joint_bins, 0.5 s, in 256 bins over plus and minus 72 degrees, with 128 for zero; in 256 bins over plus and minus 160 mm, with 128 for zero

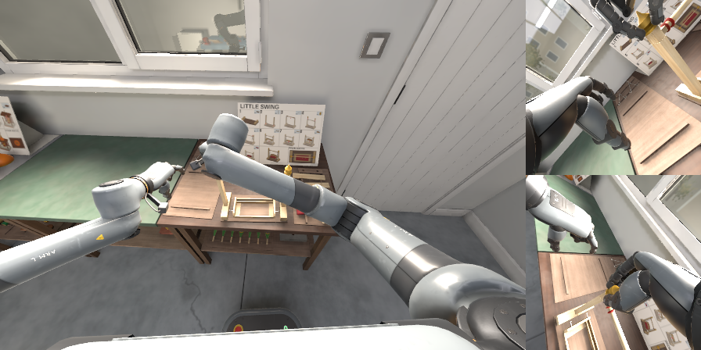R joints 50 13 -50 104 27 -85 37, 534 138 1007, 5 2 -100, 80 60 6, 13, tips 18 28 123, 24 56 125, 6 60 125, -14 43 57. L joints -1 86 -30 129 2 -36 70, 533 291 945, 38 9 -92, -90 25 -34, 54, tips 17 4 124, 28 -91 125, 6 -44 75, -13 -40 66. Torso joints 663. Base. Camera 129 -3 1417, 67 -3 -74, -4 -100 0

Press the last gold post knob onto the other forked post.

128 128 128 128 128 128 128 98 128 118 128 129 142 128 128 137 128 128 127 132 128 128 128 128 128 128 128 70 128 113 115 127 140 116 128 128 128 128 128 128 128 128 128 128
